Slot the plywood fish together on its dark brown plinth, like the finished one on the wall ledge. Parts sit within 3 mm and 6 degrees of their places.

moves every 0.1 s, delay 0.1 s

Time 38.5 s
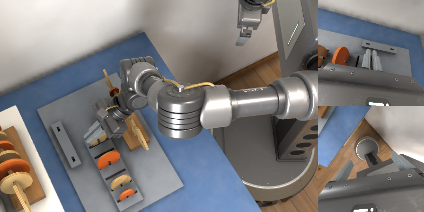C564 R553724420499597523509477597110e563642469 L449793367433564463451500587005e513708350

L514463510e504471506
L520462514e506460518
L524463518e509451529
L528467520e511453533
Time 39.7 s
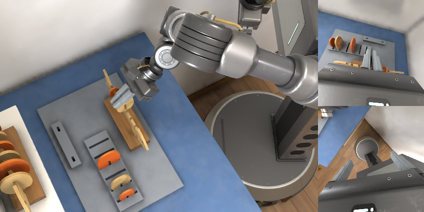C564 R553724420499597523509477597110e563642469 L471769382433564462451500587005e521677372

L501504501
L500504500
L500504500
L500503500
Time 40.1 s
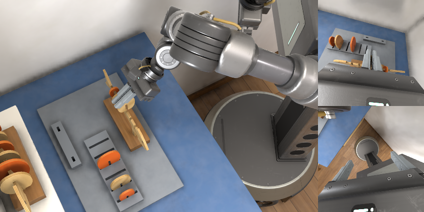C564 R553724420499597523509477597110e563642469 L471770383433564462451500587005e521678373

L500502500
hold
L500500500
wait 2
L500504500
L500509500
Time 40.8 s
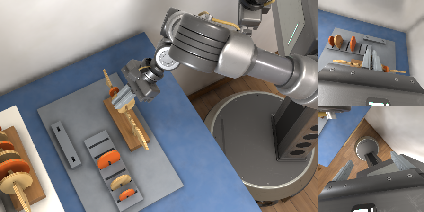C564 R553724420499597523509477597110e563642469 L471771383433564462451500587005e520679373

L500513500
L500515500
L500517500
L500518500
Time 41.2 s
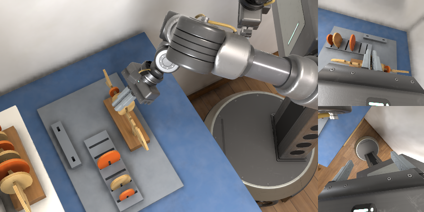C564 R553724420499597523509477597110e563642469 L471776383433564462451500587005e518683374

L500520500
L500522500
L500520500
L500516500
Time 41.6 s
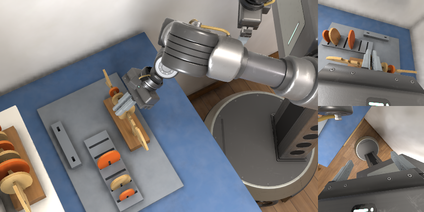C564 R553724420499597523509477597110e563642469 L471784383433564462451500587005e516690376

hold
L501503500
hold
hold
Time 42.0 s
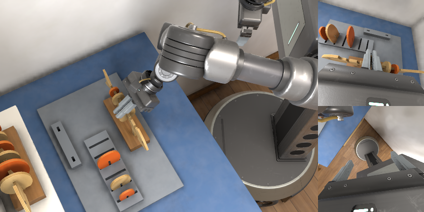C564 R553724420499597523509477597110e563642469 L471786383433564463451500587005e515692376

hold
L500502500499500500510
L500502500499500500508
hold
hold
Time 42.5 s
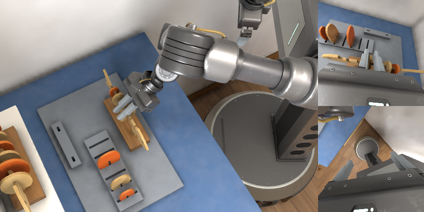C564 R553725420499597523509477597110e563642469 L471787383433564462451500587013e515692377

L501495500
L502488501
L503478501e507480498
L503468501e511470495
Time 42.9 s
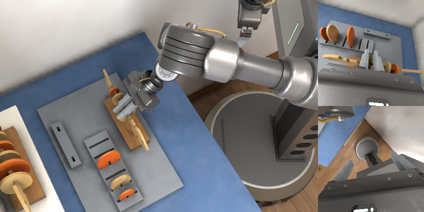C564 R553724420499597523509477597110e563642469 L471784383433564462451501587013e516689376

L502472497500500500506e510474492
L500490490500500501500
L497506480499500501511
L492509471499500502500
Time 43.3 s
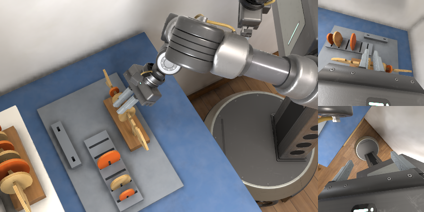C564 R554724420499597523509477597110e563642469 L472777381433563462451500587021e518684373

L487508462499500502504
L484511456499500503500
L484515454498500503500
L484517457498500503500e498520459
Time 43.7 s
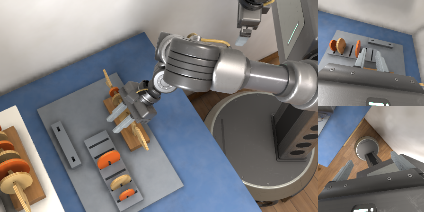C564 R553724420499597523509477597110e563642469 L467781366431561461451500587028e517688359

L486514465499500503500e500522458
L490511473499500502500e501524460
L493507481e502519469
L496504488499500501500e502511482
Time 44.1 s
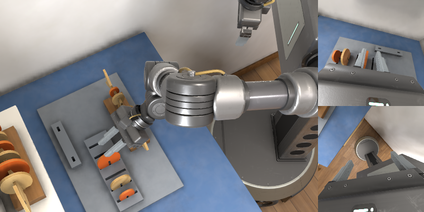C564 R553724420499597523509477597110e563642469 L462786353429558460451500587028e517697345

L498502494
hold
hold
hold
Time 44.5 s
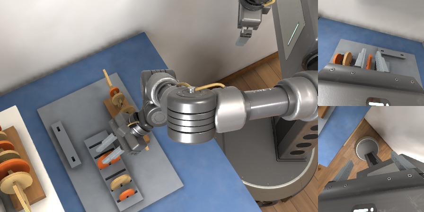C564 R553724420499597523509477597110e563642469 L461787351429557459451500587028e517698343

L500500500
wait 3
L499502500500500500497
L497505499500500500493e499509495
L495509499e499515491
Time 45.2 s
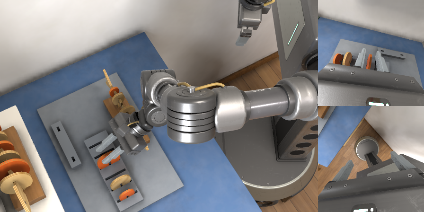C564 R553724420499597523509477597110e563642469 L461787351429557459451500587028e517699342

L494511498e499518490
L493512497e499517492
L493512498e500516491
L494510499e501514491
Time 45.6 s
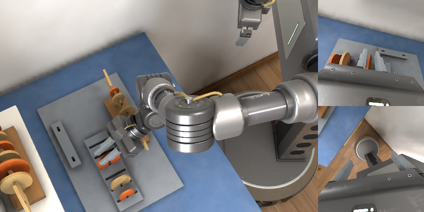C564 R553724420499597523509477597110e563642469 L458792350429557459451501587021e517705339

L496507499e501512492
L498504499
hold
hold
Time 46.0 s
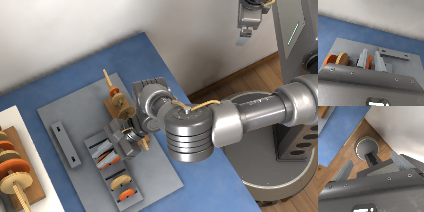C564 R553724420499597523509477597110e563642469 L457794349429557459451501587021e517709337

L500499501500500500478
hold
L500500500
hold
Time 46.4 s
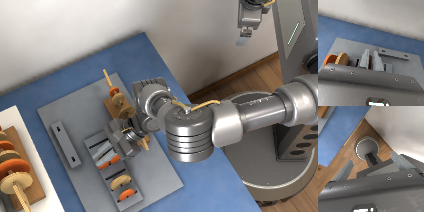C564 R553724420499597523509477597110e563642469 L457794350429557459451500587005e517709337

hold
hold
L500493500
L500483500
L501470502
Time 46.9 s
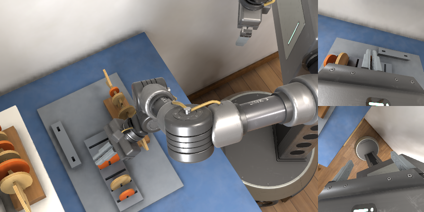C564 R553725420499597523509477597110e563642469 L457793350429557459451500587005e517707336

L503462504
L506460510
L510462515e504465516
L514465523e503455534
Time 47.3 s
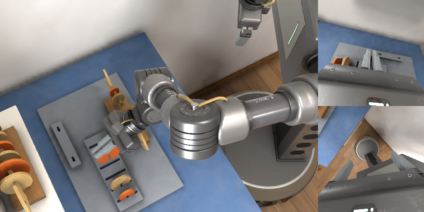C564 R553724420499597523509477597110e563642469 L459779352429558460451500587005e519696338

L517465529500500500500e505450545
L520468534e507451553
L522472535e510456555
L521479534e511464554
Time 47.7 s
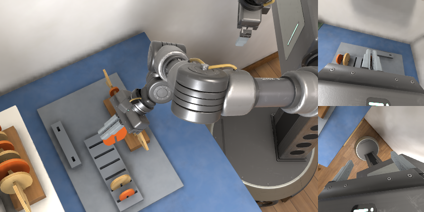C564 R553724420499597523509477597110e563642469 L465767363428557460451500587005e522678356

L519485530e511473549
L515493524e510481542
L511497517e507489531
L507500511500500500500
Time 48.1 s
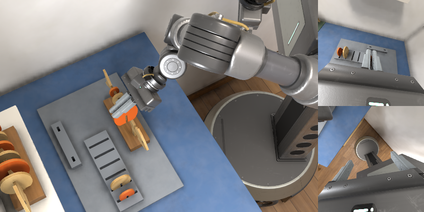C564 R553724420499597523509477597110e563642469 L472762373429557460451500587005e525670372

L504500506
L502502503
L500504501
L500505501
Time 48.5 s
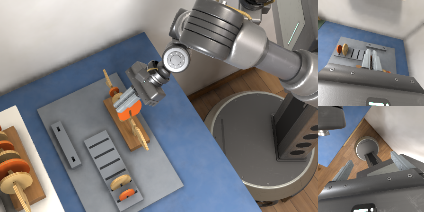C564 R553724420499597523509477597110e563642469 L473762376429557460451500587005e525670375

L500504501
L500503501
L500502500
hold
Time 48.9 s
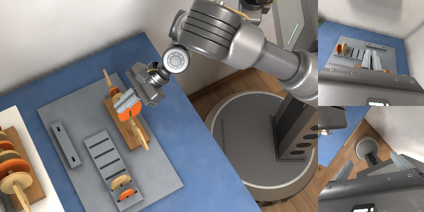C564 R553724420499597523509477597110e563642469 L473763376429557460451500587005e525671375

hold
hold
L501504500
L501508500
L501512500
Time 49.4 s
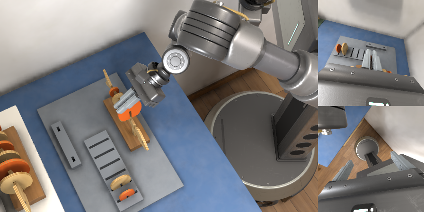C564 R553724420499597523509477597110e563642469 L473765376429557460451500587005e524672376

L500514500
L500515500
L500516500
L500519500
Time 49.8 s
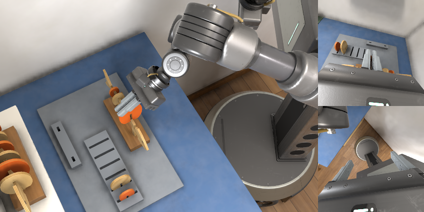C564 R553724420499597523509477597110e563642469 L473770376429557460451500587005e521677377

L500522501
L500523501
L501523500
L500519500
